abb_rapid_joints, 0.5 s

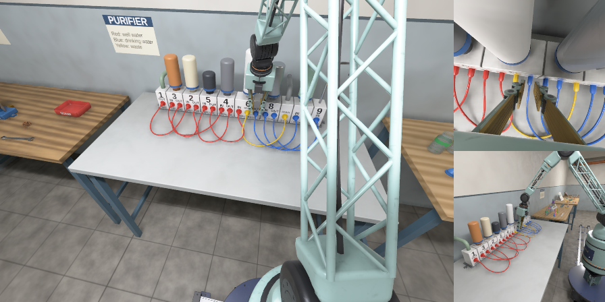R joints 21 34 107 -8 24 21, 784 -310 90, 21 -14 -97, -57 -82 0, 27. Torso joints 19. Base. Head -24 45. Camera 55 177 651, 65 -29 -70, -41 -91 0
MoveAbsJ [20.9,34.3,107.4,-8.3,23.9,21.2], vmax, fine, tool0;
g_MoveTo 27.0;
Set_torso [18.6];
Set_base [0.0,0.0,0.0];
Set_head [-23.9,44.8];

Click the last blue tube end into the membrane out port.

MoveAbsJ [17.8,26.2,107.8,-4.9,37.1,20.8], vmax, fine, tool0;
g_MoveTo 73.2;
Set_base [0.1,0.0,0.0];
